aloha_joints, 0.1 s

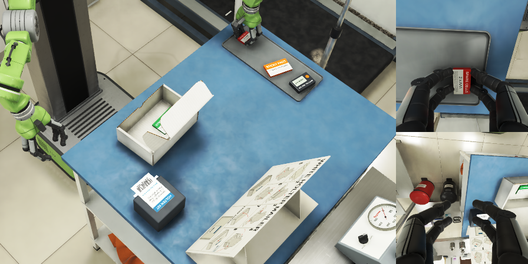R joints 41 -15 85 44 66 -130 -82, 481 -446 223, 33 12 -94, -8 99 10, 40, tips 18 -28 146, 18 28 147, -18 28 147, -18 -28 147. L joints 30 11 34 48 37 -114 8, 500 443 19, 0 0 -100, -100 -2 0, 29, tips 19 22 146, 18 -23 146, -18 -22 146, -18 23 146. Torso joints 801. Base. Camera 1257 -805 1581, -32 43 -84, 73 68 7
[0.530, 0.194, 0.599, 0.833, 0.653, -1.984, 0.139, 0.23, 0.019, 0.022, 0.146, 0.018, -0.023, 0.146, -0.018, -0.022, 0.146, -0.018, 0.023, 0.146, 0.724, -0.256, 1.492, 0.769, 1.150, -2.277, -1.424, 0.32, 0.018, -0.028, 0.146, 0.018, 0.028, 0.147, -0.018, 0.028, 0.147, -0.018, -0.028, 0.147, 0.801, 0.000, 0.000, 0.000]

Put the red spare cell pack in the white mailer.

[0.529, 0.186, 0.612, 0.837, 0.660, -2.000, 0.148, 0.11, 0.019, 0.013, 0.144, 0.018, -0.011, 0.143, -0.018, -0.009, 0.143, -0.018, 0.010, 0.142, 0.724, -0.256, 1.493, 0.769, 1.151, -2.277, -1.424, 0.32, 0.018, -0.028, 0.146, 0.018, 0.028, 0.146, -0.018, 0.028, 0.147, -0.018, -0.028, 0.147, 0.801, 0.000, 0.000, 0.000]
